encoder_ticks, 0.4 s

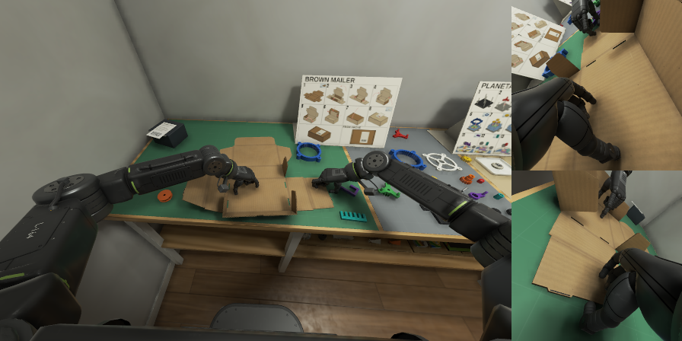R joints 56 56 -68 84 112 -56 -64, 524 -237 1, 3 11 -99, 26 96 12, 25, tips 13 13 91, 13 66 92, 5 37 63, -8 34 56, -18 33 50. L joints 68 39 -84 98 76 -47 -7, 510 50 13, 1 0 -100, -42 91 -1, 49, tips 13 3 104, 12 -81 105, 5 -37 62, -9 -33 56, -18 -32 50. Torso joints 656. Base. Head 2 47. Camera 127 3 527, 68 2 -73, 4 -100 0
2686,2691,1272,3006,3318,1412,1318,25,13,13,91,13,66,92,5,37,63,-8,34,56,-18,33,50,2826,2488,1090,3168,2915,1508,1966,49,13,3,104,12,-81,105,5,-37,62,-9,-33,56,-18,-32,50,656,0,0,2048,2071,2584

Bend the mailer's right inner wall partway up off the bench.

2660,2681,1295,2998,3357,1427,1280,25,13,13,91,13,65,92,5,37,63,-8,34,56,-18,33,51,2811,2481,1082,3148,2916,1520,1949,34,12,-9,105,15,-78,105,4,-37,62,-9,-33,55,-18,-32,50,655,0,0,2048,2071,2584
